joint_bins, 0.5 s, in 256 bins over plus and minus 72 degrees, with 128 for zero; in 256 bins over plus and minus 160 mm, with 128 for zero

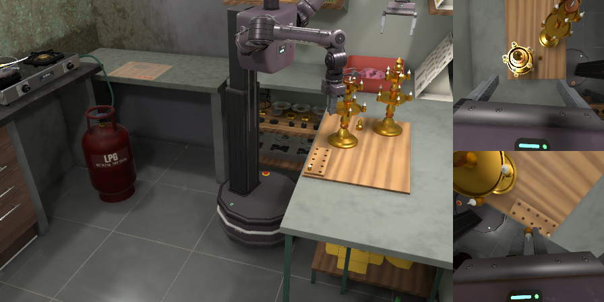R joints 124 44 -123 105 -76 20 -87, 481 -233 1017, 0 0 -100, 80 -60 0, 15. L joints 143 29 -134 71 -73 61 -130, 569 206 1236, 6 -35 -93, -99 -17 0, 110. Torso joints 736. Base. Camera 1072 -1711 1763, -52 68 -51, 81 59 -4

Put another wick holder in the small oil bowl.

147 105 131 130 132 151 151 0 128 128 128 128 128 128 128 255 127 128 128 128
